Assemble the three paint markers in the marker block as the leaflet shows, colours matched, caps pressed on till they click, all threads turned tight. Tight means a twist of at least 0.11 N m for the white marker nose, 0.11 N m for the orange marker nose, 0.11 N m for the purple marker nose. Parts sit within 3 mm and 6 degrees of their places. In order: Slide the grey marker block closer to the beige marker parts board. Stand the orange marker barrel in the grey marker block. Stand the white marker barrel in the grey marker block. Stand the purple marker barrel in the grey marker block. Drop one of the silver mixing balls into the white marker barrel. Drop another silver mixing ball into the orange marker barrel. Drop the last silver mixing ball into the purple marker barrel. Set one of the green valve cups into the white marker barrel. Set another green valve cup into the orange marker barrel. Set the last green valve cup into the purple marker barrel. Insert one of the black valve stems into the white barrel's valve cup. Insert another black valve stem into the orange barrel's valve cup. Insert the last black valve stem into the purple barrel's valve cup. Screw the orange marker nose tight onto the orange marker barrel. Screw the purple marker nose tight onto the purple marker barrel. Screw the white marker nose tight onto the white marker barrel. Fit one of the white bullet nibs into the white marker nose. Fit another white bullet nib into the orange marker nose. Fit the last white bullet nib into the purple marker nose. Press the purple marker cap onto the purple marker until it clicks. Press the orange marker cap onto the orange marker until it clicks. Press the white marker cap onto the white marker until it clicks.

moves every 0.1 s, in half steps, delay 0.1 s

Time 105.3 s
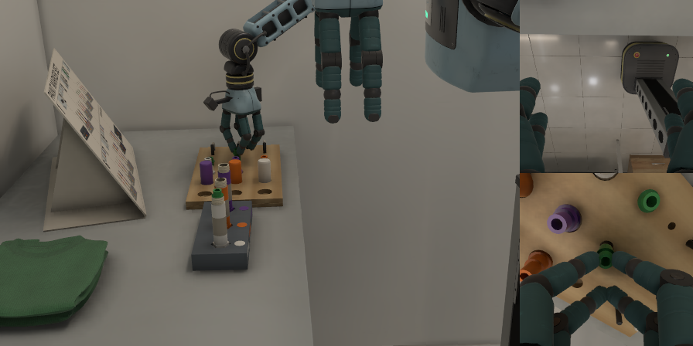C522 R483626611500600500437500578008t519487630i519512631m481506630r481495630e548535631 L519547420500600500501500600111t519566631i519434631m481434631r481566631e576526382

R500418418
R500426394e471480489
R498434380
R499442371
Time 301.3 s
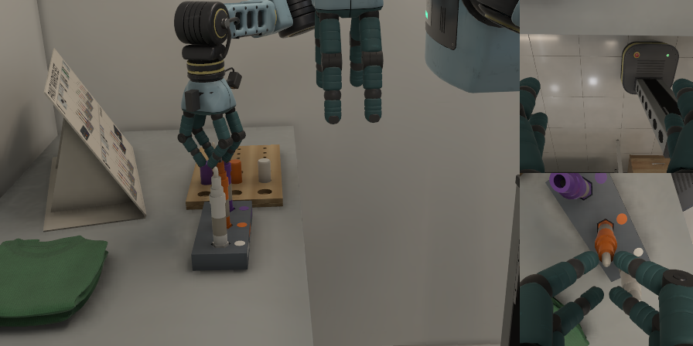C522 R475600520501600499587499450014t519485631i519515631m481511629r481489629e514551586 L519547420500600500501500600111t519566631i519434631m481434631r481566631e576526382

R502490502m500504501r500496501
R502476502m500503501r500497501
R503460506
R501452514
R499452534
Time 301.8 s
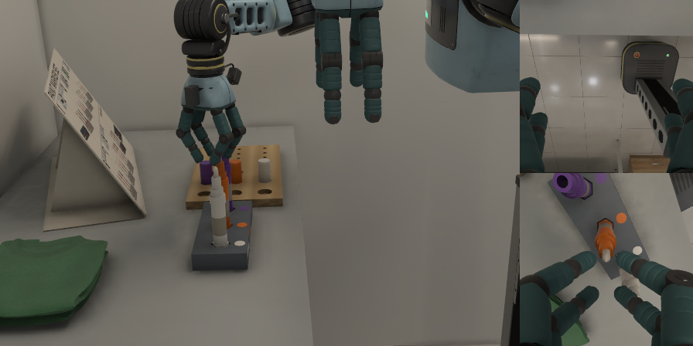C522 R475597520501600499587499450017t519484631i519516631m481515630r481485630e513550586 L519547420500600500501500600111t519566631i519434631m481434631r481566631e576526382

R496462559
R493476587
R489490612
R488504626
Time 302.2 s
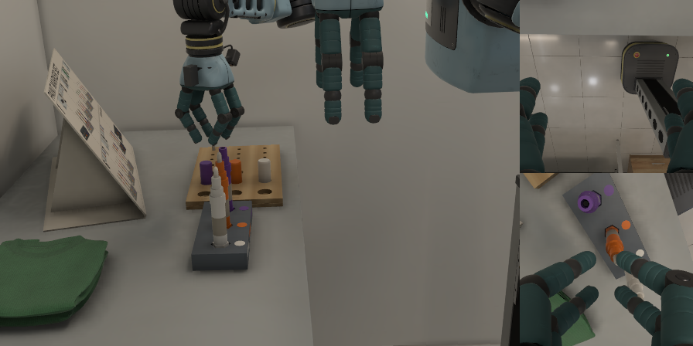C522 R474591527501600499587499450017t519484631i519516631m481516631r481484631e514547592 L519547420500600500501500600111t519566631i519434631m481434631r481566631e576526382

R487514634
R487522636
R487526636502500500500
R487530636
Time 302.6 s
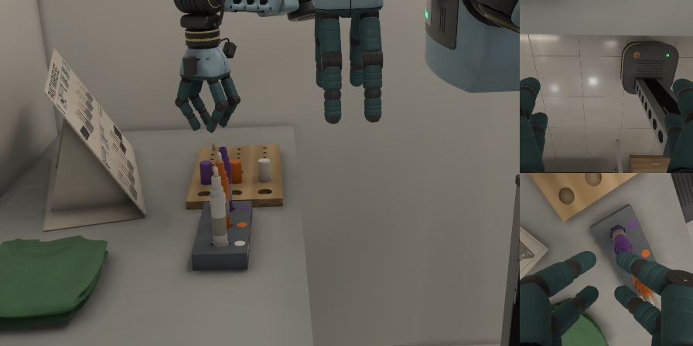C522 R472592547501600498587499450017t519484631i519516631m481516631r481484631e521546605 L519547420500600500501500600111t519566631i519434631m481434631r481566631e576526382

R487534634
R489538634
R489540634
R489542632
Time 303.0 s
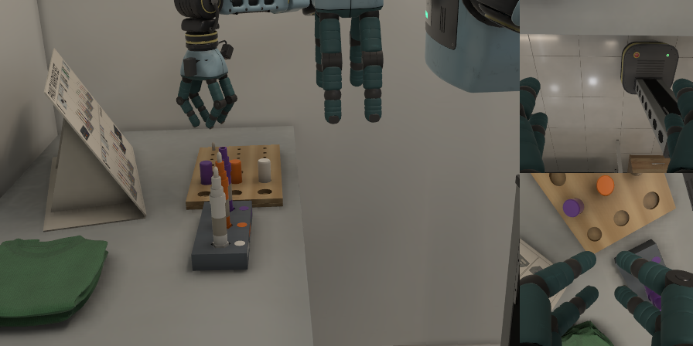C522 R469598568501600499587499450017t519484631i519516631m481516631r481484631e529546616 L519547420500600500501500600111t519566631i519434631m481434631r481566631e576526382

R487544632
R487546630
R487548630502500502500
R489550630
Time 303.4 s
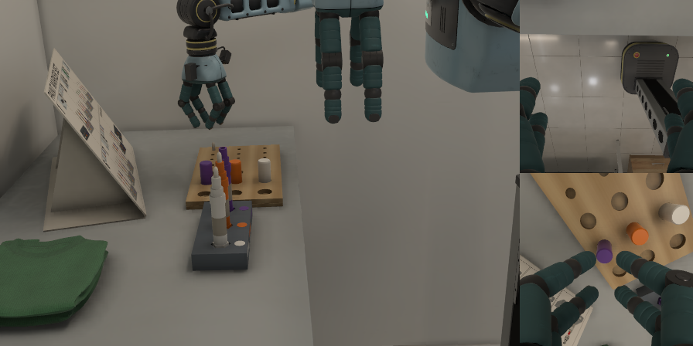C522 R467605588501600499587498450017t519484631i519516631m481516631r481484631e536545621 L519547420500600500501500600111t519566631i519434631m481434631r481566631e576526382

R491552628
R490554626
R490558624
R489558614
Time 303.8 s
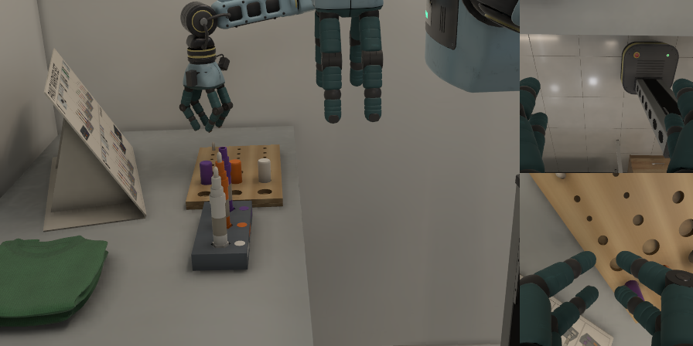C522 R465613609501600499587499450017t519484631i519516631m481516631r481484631e539546623 L519547420500600500501500600111t519566631i519434631m481434631r481566631e576526382

R490558599
R494552577
R497544553
R499532530
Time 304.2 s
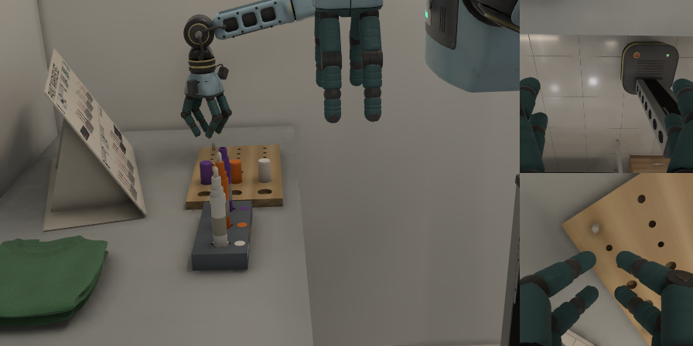C522 R463622626501600499587498450017t519484631i519516631m481516631r481484631e537548621 L519547420500600500501500600111t519566631i519434631m481434631r481566631e576526382

hold
hold
hold
hold
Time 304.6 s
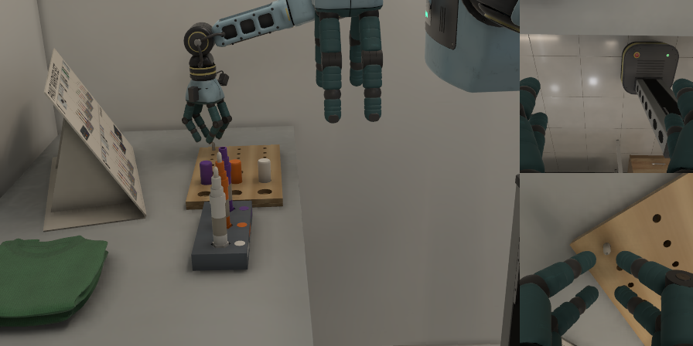C522 R463626630501600499587499450017t519484631i519516631m481516631r481484631e535550619 L519547420500600500501500600111t519566631i519434631m481434631r481566631e576526382

hold
R502498500
hold
R502498498
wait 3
R502516498
